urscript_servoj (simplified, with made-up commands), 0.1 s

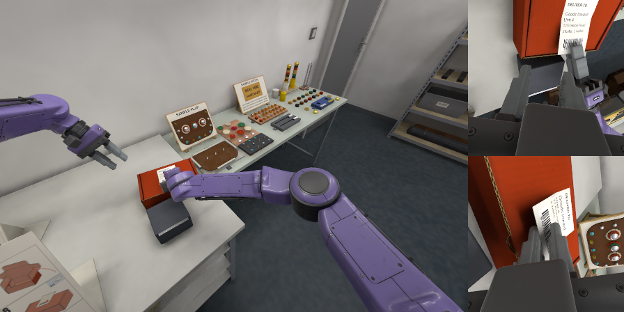R joints 90 -8 73 70 -122 -48 -1, 588 227 103, 63 47 -61, 56 27 79, 12. L joints 137 26 -4 64 40 -95 28, 578 371 220, 0 -48 -88, 39 -81 44, 36. Torso joints 733. Base. Head -2 42. Camera 134 -2 635, 74 -3 -67, -4 -100 0
right: servoj([1.5752, -0.1383, 1.2667, 1.2163, -2.1263, -0.8330, -0.0182])
right: rq_move(222)
left: servoj([2.3854, 0.4540, -0.0766, 1.1252, 0.6976, -1.6496, 0.4818])
left: rq_move(157)
set_torso([0.733])
set_base([0.000, 0.000, 0.0000])
set_head([-0.0351, 0.7381])

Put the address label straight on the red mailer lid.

right: servoj([1.6011, -0.1067, 1.2711, 1.2897, -2.0811, -0.8748, -0.0007])
